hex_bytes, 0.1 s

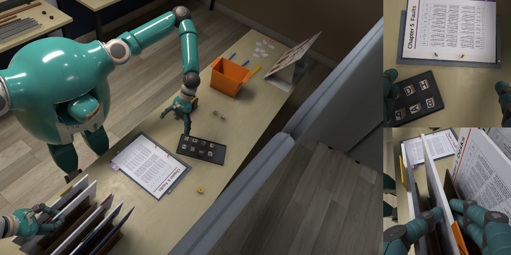R -309 937 305, 51 73 45, 62 4 -78, 7, tips 0 -13 145, 12 11 147, -12 10 147. L 68 978 774, -21 93 -30, -81 1 59, 126, tips 0 75 145, 12 -74 147, -12 -74 147. Base. Camera 1152, 12 78 61, 99 -15 0

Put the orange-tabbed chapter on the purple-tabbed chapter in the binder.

800800800800800800F7B8007E58018007E580180081D803800800800800800800000800800800800800800800800800800800800
